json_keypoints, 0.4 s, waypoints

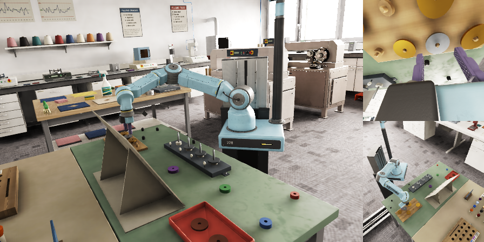R 310 -552 60, 0 0 -100, -64 -77 0, 56. Base. Camera 1408 132 481, -90 -32 -29, -31 95 -8
{"arm": {"points": [310.5, -552.8, 180.2, 334.3, -523.1, 60.2, 285.5, -581.4, 60.2]}, "base": [0.0, 0.0, 0.000]}

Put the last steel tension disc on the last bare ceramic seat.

{"arm": {"points": [309.0, -555.0, 177.5, 333.0, -526.2, 57.3, 284.1, -584.3, 57.6]}}
